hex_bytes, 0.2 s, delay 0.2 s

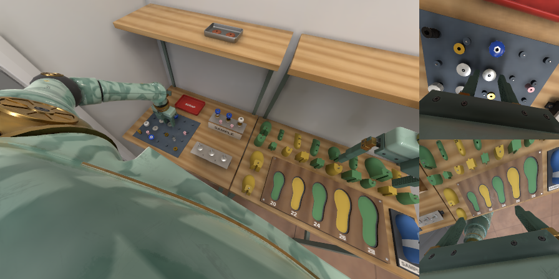R 402 340 114, 0 100 0, 84 0 -54, 110. L -220 608 468, 0 100 0, 90 0 -45, 41. Base. Head 32 59. Camera 632, 0 86 51, 100 0 0

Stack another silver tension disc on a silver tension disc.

8008008008008008000008048028068008008009FB800800800800800
